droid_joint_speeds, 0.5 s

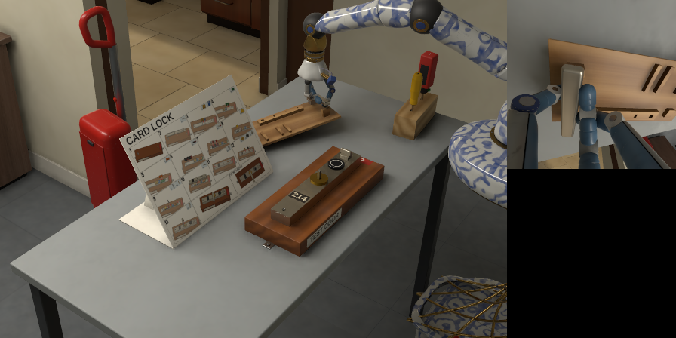R joints -23 57 -19 58 17 67 -34, 650 154 91, 0 0 -100, 77 64 0, 46, tips 0 -40 148, -19 -5 133, 26 -20 121. Torso joints 582. Base. Camera -384 1779 1151, 51 -65 -56, -79 -61 0

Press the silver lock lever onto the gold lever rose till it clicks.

[-0.06, 0.09, -0.22, -0.13, 0.19, 0.10, 1.21, 0.65, 0.000, 0.003, -0.001, -0.003, -0.004, -0.006, 0.000, 0.000, 0.000, 0.000, 0.000, 0.000, 0.000]
